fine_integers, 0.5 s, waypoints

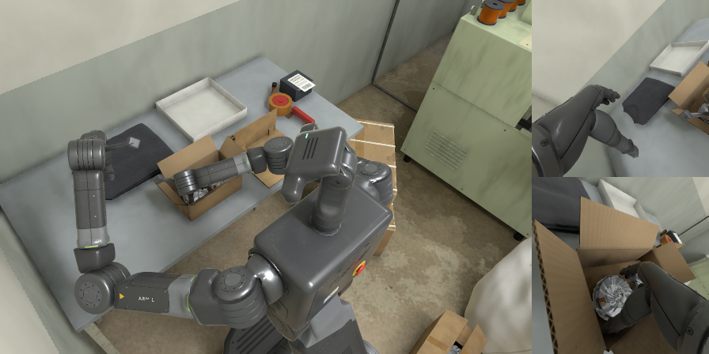R 539 -7 873, -1 0 -100, 66 -75 0, 96, tips 15 -12 123, 24 105 124, 6 106 125, -10 40 66, -21 39 59. L 573 232 1207, 18 -9 -98, -92 34 -20, 96, tips 15 12 123, 21 -106 124, 4 -106 125, -13 -107 122, -28 -104 102. Base. Camera -232 426 2049, 44 -45 -78, -68 -74 5
53856,-695,87288,29407,11044,-90,9600,1520,-1201,12290,2408,10539,12440,623,10625,12541,-1023,4034,6613,-2137,3884,5915,57280,23198,120701,-17342,24881,-2732,9600,1505,1202,12308,2110,-10567,12423,401,-10620,12530,-1254,-10690,12154,-2814,-10437,10222,0,0,0

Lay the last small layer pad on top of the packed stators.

53977,-680,99240,29405,11043,-82,9600,1535,-1209,12288,2403,10559,12472,615,10578,12537,-1027,4037,6633,-2099,3887,5913,57273,23212,120704,-17342,24880,-2732,9600,1505,1200,12308,2110,-10567,12423,401,-10620,12530,-1254,-10690,12154,-2814,-10437,10222,-3,-17,-1
